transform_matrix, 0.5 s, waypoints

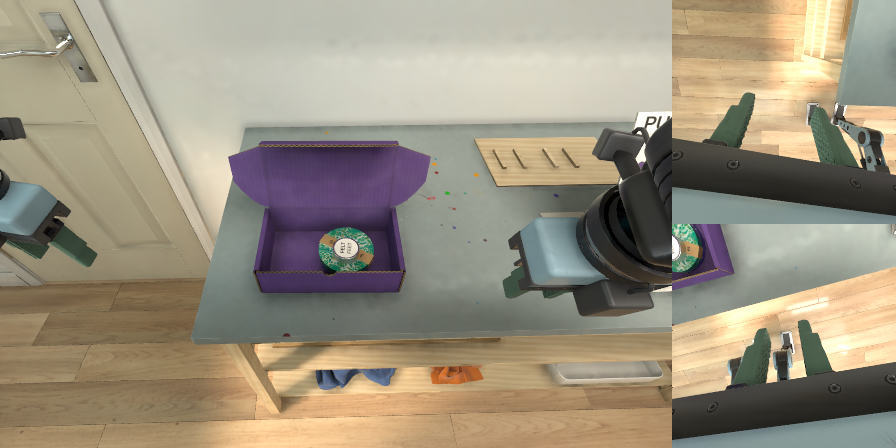R 360 -209 213, 26 -1 -97, 0 -100 1, 30. L 432 358 173, 13 0 -99, -16 -99 -2, 60. Base. Head 0 50. Camera 183 0 524, 64 0 -76, 0 -100 0
right matrix: 0.967 -0.003 0.255 0.360 -0.002 -1.000 -0.007 -0.209 0.255 0.006 -0.967 0.213; gripper: 0.030
left matrix: 0.979 -0.162 0.127 0.432 -0.163 -0.987 0.002 0.358 0.125 -0.022 -0.992 0.173; gripper: 0.060
base: 0.000 0.000 0.000
head: 0.001 0.870

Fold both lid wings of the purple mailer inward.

right matrix: 0.909 0.294 0.294 0.423 0.249 -0.951 0.182 -0.204 0.333 -0.092 -0.938 0.212
left matrix: 0.894 -0.407 0.190 0.478 -0.376 -0.909 -0.177 0.322 0.245 0.087 -0.966 0.182; gripper: 0.056
